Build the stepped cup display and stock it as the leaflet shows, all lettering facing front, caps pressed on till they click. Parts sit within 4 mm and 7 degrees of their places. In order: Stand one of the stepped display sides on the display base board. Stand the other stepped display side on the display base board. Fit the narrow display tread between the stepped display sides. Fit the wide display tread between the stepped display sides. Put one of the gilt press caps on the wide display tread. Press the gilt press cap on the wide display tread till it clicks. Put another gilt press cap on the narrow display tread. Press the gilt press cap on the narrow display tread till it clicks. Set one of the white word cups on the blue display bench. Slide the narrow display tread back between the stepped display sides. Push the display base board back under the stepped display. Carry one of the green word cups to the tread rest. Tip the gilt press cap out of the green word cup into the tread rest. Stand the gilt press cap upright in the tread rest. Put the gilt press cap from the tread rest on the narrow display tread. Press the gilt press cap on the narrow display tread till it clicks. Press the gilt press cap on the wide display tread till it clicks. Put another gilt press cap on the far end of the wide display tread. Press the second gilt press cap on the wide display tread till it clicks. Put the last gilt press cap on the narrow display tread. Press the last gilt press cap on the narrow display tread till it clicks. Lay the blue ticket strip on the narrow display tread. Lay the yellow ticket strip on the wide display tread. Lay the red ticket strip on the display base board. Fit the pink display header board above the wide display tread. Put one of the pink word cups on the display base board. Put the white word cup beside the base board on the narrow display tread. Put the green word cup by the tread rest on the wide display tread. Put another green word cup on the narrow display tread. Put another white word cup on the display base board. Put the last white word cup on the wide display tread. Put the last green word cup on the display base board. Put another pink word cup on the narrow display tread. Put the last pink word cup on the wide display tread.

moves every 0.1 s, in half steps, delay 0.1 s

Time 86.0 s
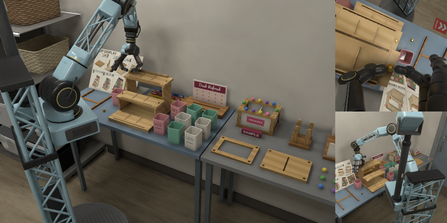C531 R434693694488596474402493520019t500476658i530605671m500518661r470606671e444569613

Rt500503500i500519486m500498499r500519486
Rt500506500m500495500
R500504500
R500508500t500505500m500495500
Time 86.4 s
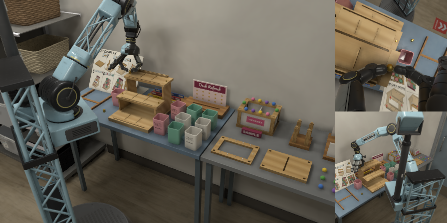C531 R434693694488596474402493520013t500479658i530622659m500516660r470622659e444569613

R500508500t500499500m500499499
R500512498t500501499i500498502m500495497r500498502
R500514498i500495504r500495504
Ri500494505m500496499r500494505
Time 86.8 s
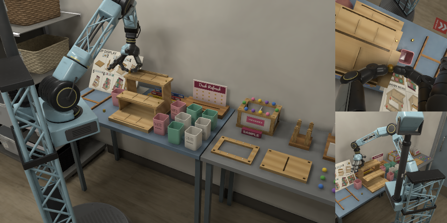C531 R434694694488596474402494520011t500480657i530623658m500515659r470623658e444569613

R500510500i500495504
Ri500496503r500497503
hold
Rr500497502
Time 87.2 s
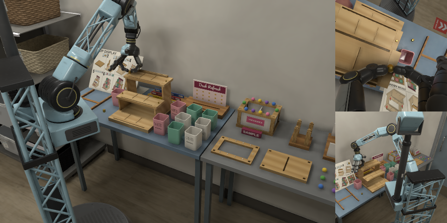C531 R434695694488596474402494520011t500480656i530617663m500515659r470619662e444570613

R500506500i500498501r500501499
R500504500i500498502r500501499
R500500500i500497503r500497502
R500496500i500495504
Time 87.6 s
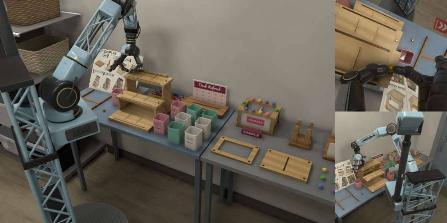C531 R434694694488596474402494520011t500480657i530615664m500515659r470618663e444570613

R500492500i500494504r500494504
R500488500t500503499m500495498r500493504
R500490498i500495503m500496499r500492505
R500494498t500503499i500495503r500492505
